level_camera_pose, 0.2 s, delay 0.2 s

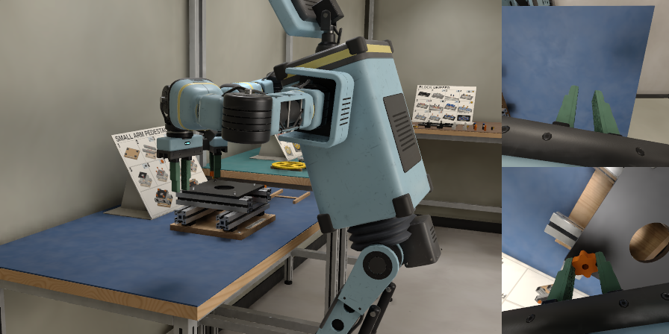R -111 376 2006, 0 100 0, 37 0 -93, 30. L -166 313 1491, 0 100 0, -62 0 -79, 22. Base. Camera 525, 0 17 98, 100 -1 0
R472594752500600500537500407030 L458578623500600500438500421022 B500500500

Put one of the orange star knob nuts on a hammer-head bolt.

R472596752500600500517500401001
